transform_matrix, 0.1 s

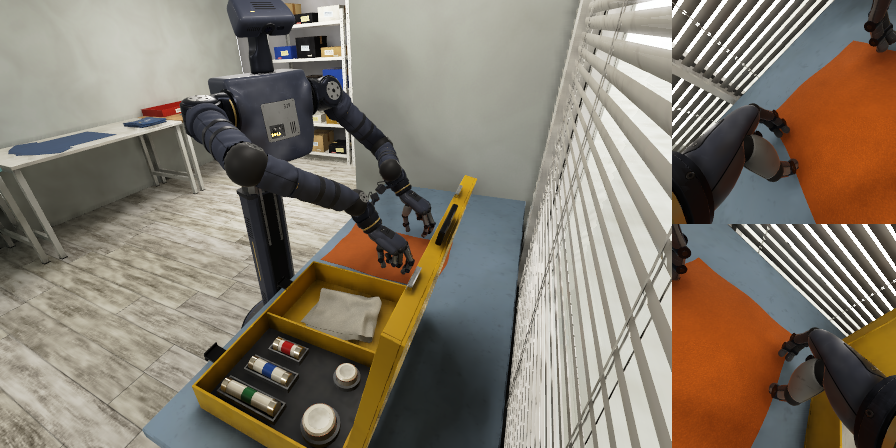R 552 34 40, 1 0 -100, 93 37 1, 45, tips 15 17 124, 24 77 125, 7 77 125, -10 40 66, -21 39 60. L 479 240 40, 1 1 -100, -98 -21 -1, 44, tips 15 -17 124, 23 -76 126, 6 -77 125, -10 -40 66, -21 -39 60. Base. Camera 1051 -590 622, -67 56 -48, 67 74 -7
right matrix: -0.373 0.928 0.009 0.552 0.928 0.373 0.004 0.034 0.000 0.010 -1.000 0.040; gripper: 0.045; thumb: 0.015 0.017 0.124; index: 0.024 0.077 0.125; middle: 0.007 0.077 0.125; ring: -0.010 0.040 0.066; little: -0.021 0.039 0.060
left matrix: 0.213 -0.977 0.012 0.479 -0.977 -0.213 0.006 0.240 -0.003 -0.013 -1.000 0.040; gripper: 0.044; thumb: 0.015 -0.017 0.124; index: 0.023 -0.076 0.126; middle: 0.006 -0.077 0.125; ring: -0.010 -0.040 0.066; little: -0.021 -0.039 0.060
base: 0.000 0.000 0.000

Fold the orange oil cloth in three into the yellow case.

right matrix: -0.373 0.928 0.009 0.552 0.928 0.373 0.005 0.034 0.001 0.010 -1.000 0.024; ring: -0.010 0.040 0.067; little: -0.021 0.040 0.060
left matrix: 0.213 -0.977 0.012 0.480 -0.977 -0.213 0.006 0.241 -0.003 -0.013 -1.000 0.025; little: -0.021 -0.039 0.059
